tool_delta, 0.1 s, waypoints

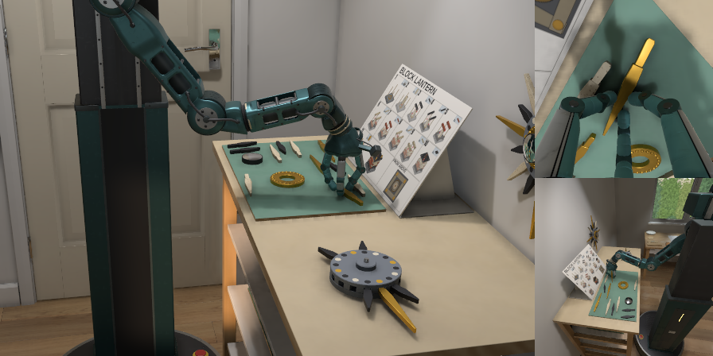R 201 718 1671, 1 100 0, -94 1 -35, 21, tips 0 -20 153, 14 8 153, -17 10 152. Base. Camera 742, 1 39 92, 100 -2 0

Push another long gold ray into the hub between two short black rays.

R499500502499499499483t500505498i499500498m504498498 B499500500
